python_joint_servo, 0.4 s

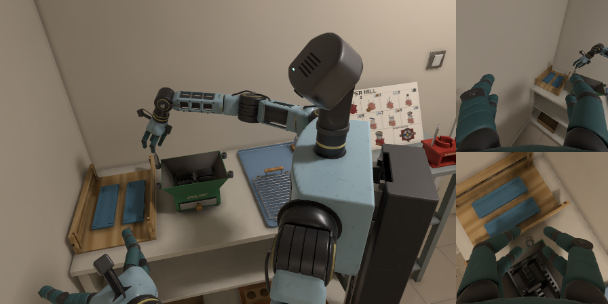R joints 85 30 -74 47 -110 72 -72, 716 -297 251, 43 -2 -90, -2 -100 1, 33, tips 19 -24 131, 19 25 131, -19 25 131, -19 -25 131. L joints -1 42 69 132 -80 89 -97, 368 395 489, 88 -43 -21, -43 -90 7, 112, tips 19 66 131, 19 -66 131, -19 -66 131, -19 66 131. Torso joints 798. Base. Camera 52 622 897, 30 -79 -54, -95 -32 -6
right.servo_j([1.481, 0.528, -1.290, 0.826, -1.925, 1.265, -1.265])
right.gripper.move(0.033)
right.move_thumb(0.019, -0.024, 0.131)
right.move_index(0.019, 0.025, 0.131)
right.move_middle(-0.019, 0.025, 0.131)
right.move_ring(-0.019, -0.025, 0.131)
left.servo_j([-0.011, 0.732, 1.197, 2.298, -1.397, 1.553, -1.697])
left.gripper.move(0.112)
left.move_thumb(0.019, 0.066, 0.131)
left.move_index(0.019, -0.066, 0.131)
left.move_middle(-0.019, -0.066, 0.131)
left.move_ring(-0.019, 0.066, 0.131)
torso.move(0.798)
base.move(0.000, 0.000, 0.000)

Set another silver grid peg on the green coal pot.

right.servo_j([1.423, 0.909, -1.291, 1.334, -1.951, 1.361, -0.977])
right.gripper.move(0.014)
right.move_thumb(0.019, -0.018, 0.131)
right.move_index(0.019, 0.017, 0.130)
right.move_middle(-0.019, 0.017, 0.130)
right.move_ring(-0.019, -0.016, 0.130)
